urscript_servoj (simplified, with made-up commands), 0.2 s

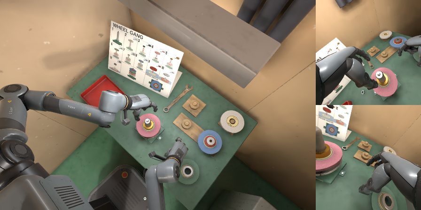R joints 5 26 -47 112 -1 -64 59, 478 -37 106, -2 23 -97, 100 3 -2, 48, tips 17 3 124, 28 90 125, 6 44 75, -13 40 67. L joints 15 66 -41 133 33 -59 62, 486 151 224, -6 -21 -98, -99 14 3, 47, tips 17 -3 124, 27 -90 125, 6 -44 75, -13 -40 67. Torso joints 810. Base. Camera 352 -91 1076, 22 26 -94, 72 -69 -2
right: servoj([0.0884, 0.4470, -0.8175, 1.9511, -0.0199, -1.1183, 1.0305])
right: rq_move(129)
right: set_thumb([0.017, 0.003, 0.124])
right: set_index([0.028, 0.090, 0.125])
right: set_middle([0.006, 0.044, 0.075])
right: set_ring([-0.013, 0.040, 0.067])
left: servoj([0.2668, 1.1463, -0.7075, 2.3206, 0.5806, -1.0313, 1.0831])
left: rq_move(129)
left: set_thumb([0.017, -0.003, 0.124])
left: set_index([0.027, -0.090, 0.125])
left: set_middle([0.006, -0.044, 0.075])
left: set_ring([-0.013, -0.040, 0.067])
set_torso([0.810])
set_base([0.000, 0.000, 0.0000])

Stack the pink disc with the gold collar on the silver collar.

right: servoj([0.1249, 0.3536, -0.8611, 1.9053, -0.0830, -1.1676, 1.0765])
right: rq_move(128)
right: set_index([0.027, 0.090, 0.125])
left: servoj([0.1865, 1.2557, -0.6400, 2.2740, 0.6858, -0.8785, 0.9741])
left: rq_move(130)
set_base([0.000, 0.000, -0.0002])
